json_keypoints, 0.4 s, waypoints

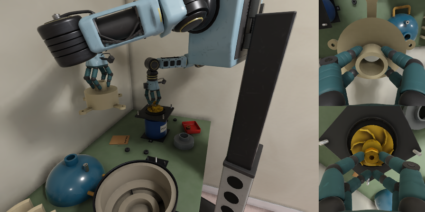R 417 -47 231, 1 0 -100, -94 35 0, 21, tips 19 -19 131, 19 18 131, -19 8 127, -19 -8 128. L 466 245 396, 0 0 -100, -17 99 0, 30, tips 19 23 130, 19 -23 130, -19 -24 130, -19 24 130. Base. Camera -152 631 594, 56 -73 -40, -80 -61 -1
{"right": {"points": [416.3, -47.0, 350.6, 436.1, -53.7, 230.7, 397.8, -39.6, 230.5], "thumb": [18.7, -18.6, 131.2], "index": [18.6, 18.4, 131.1], "middle": [-18.6, 7.8, 127.4], "ring": [-18.6, -8.1, 127.8]}, "left": {"points": [465.8, 245.0, 516.4, 461.4, 269.5, 396.4, 469.7, 220.5, 396.4], "thumb": [18.6, 22.6, 129.6], "index": [18.6, -23.3, 130.4], "middle": [-18.6, -24.4, 130.1], "ring": [-18.6, 23.9, 130.0]}, "base": [0.0, 0.0, 0.000]}

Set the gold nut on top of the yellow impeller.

{"right": {"points": [417.7, -48.6, 348.1, 429.6, -53.9, 228.1, 406.9, -42.9, 228.0], "thumb": [18.7, -6.6, 127.2], "index": [18.6, -1.6, 123.1], "middle": [-18.6, 1.9, 124.4], "ring": [-18.6, -2.3, 124.7]}, "left": {"points": [465.5, 245.0, 517.7, 462.5, 262.1, 397.7, 468.3, 228.0, 397.7], "thumb": [18.0, -3.0, 117.9], "index": [24.6, 15.7, 108.4], "middle": [-12.6, 16.7, 108.1], "ring": [-12.6, -16.2, 107.0]}}
